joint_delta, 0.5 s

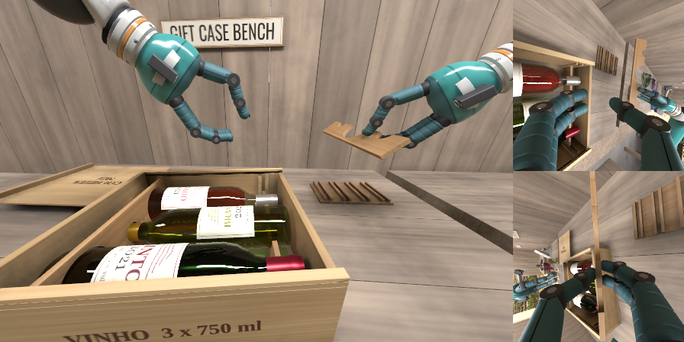R joints 53 66 -32 95 108 -57 125, 550 -191 207, 34 73 -60, 2 -64 -77, 2, tips 0 -10 145, 12 10 147, -12 10 146. L joints 108 72 -101 113 -69 21 -24, 508 73 230, 36 -67 -65, 9 -66 74, 30, tips 0 24 145, 12 -23 147, -12 -23 147. Torso joints 480. Base. Head 5 21. Camera 201 7 255, 93 7 -35, 8 -100 0

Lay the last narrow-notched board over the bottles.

R325446654598672617456498t500516492i500487494m500488495 L164347874361712451198501t500500500i500500500m500500500 B500500500 E501500
